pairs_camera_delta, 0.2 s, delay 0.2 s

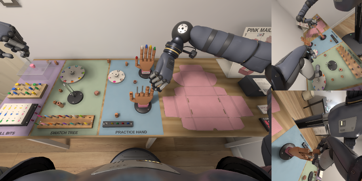R 68 -25 486, -58 46 67, 1 83 -56, 5, tips 18 32 106, 18 61 108, 7 44 67, -10 41 59, -22 40 53. L -410 -115 399, 0 56 83, -100 8 -5, 14, tips 17 -26 106, 17 -68 108, 7 -44 74, -10 -40 66, -21 -39 60. Base. Head 0 56. Camera 591, 0 -56 -83

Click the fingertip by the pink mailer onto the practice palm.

R: position x=+0 y=+2 z=+4 rotation rx=+0.0 ry=+0.1 rz=+0.1 grip=-3 thumb thumb_x=+0 thumb_y=+2 thumb_z=-1 index index_x=+1 index_y=-4 index_z=-1 middle middle_x=+0 middle_y=+0 middle_z=+0 ring ring_x=+0 ring_y=+0 ring_z=+0 little little_x=+0 little_y=+0 little_z=+0 | L: position x=+0 y=+0 z=+0 grip=+1 thumb thumb_x=+0 thumb_y=+0 thumb_z=+0 index index_x=+0 index_y=+0 index_z=+0 middle middle_x=+0 middle_y=+0 middle_z=+0 ring ring_x=+0 ring_y=+0 ring_z=+0 little little_x=+0 little_y=+0 little_z=+0
